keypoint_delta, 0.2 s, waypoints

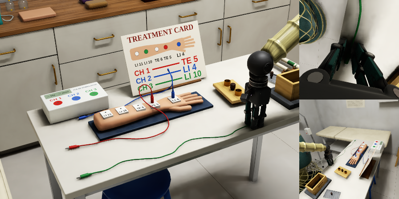R 354 867 1304, 0 100 -1, -41 1 91, 24. Camera 885, -2 51 86, 100 3 0

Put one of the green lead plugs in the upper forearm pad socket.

R500503500502500496498500504
